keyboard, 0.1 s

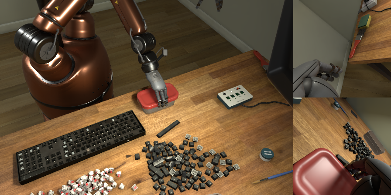R 48 714 671, 2 100 5, 44 4 -90, 81, tips 12 -20 98, 17 86 105, 3 83 106, -11 83 102. L 284 567 1097, 0 100 0, -97 0 24, 81, tips 13 10 103, 18 -89 104, 3 -89 105, -11 -90 102. Camera 770, 0 73 68, 100 0 0

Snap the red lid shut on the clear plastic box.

R> f2 x7 thumb 1 5 0 index 0 -3 0 middle 0 -2 -1 ring 0 -1 0
